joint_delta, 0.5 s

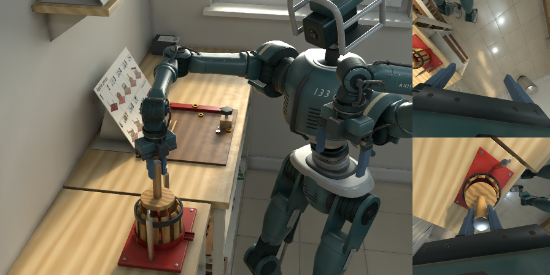R joints 98 31 -98 80 -83 88 139, 535 -157 250, 0 0 -100, -100 0 0, 27. L joints -3 128 30 108 135 -98 33, 334 319 479, 0 0 -100, 0 100 0, 110. Torso joints 456. Base. Camera 1185 964 1158, -51 -69 -52, -81 59 1

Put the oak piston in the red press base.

R423495472488456430496473 B500500500
